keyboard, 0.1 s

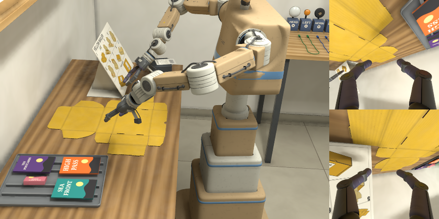R -159 944 1953, -64 68 -35, 26 -25 -93, 60, tips 0 -39 146, 0 38 146. L -174 888 1513, -52 73 44, -69 -6 -72, 59, tips 0 39 146, 0 -38 147. Base. Camera 1048, 2 49 87, 100 -3 0

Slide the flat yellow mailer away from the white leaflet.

L> a2 f11 w7 i3 q4 l1
